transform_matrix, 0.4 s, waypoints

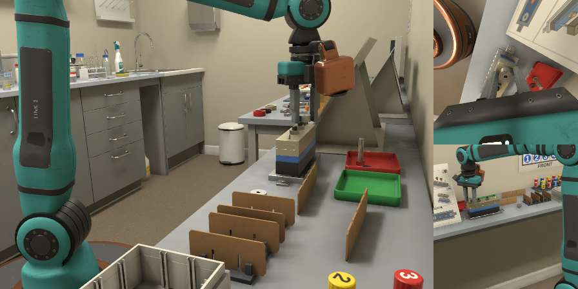R 477 433 100, 0 0 -100, 47 88 0, 33. Camera 952 -253 244, -73 65 -24, 67 74 -4
matrix: -0.881 0.473 -0.002 0.477 0.473 0.881 0.003 0.433 0.003 0.002 -1.000 0.100; gripper: 0.033

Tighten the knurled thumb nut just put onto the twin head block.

matrix: -1.000 0.028 0.001 0.477 0.028 1.000 0.002 0.432 -0.001 0.002 -1.000 0.100; gripper: 0.020
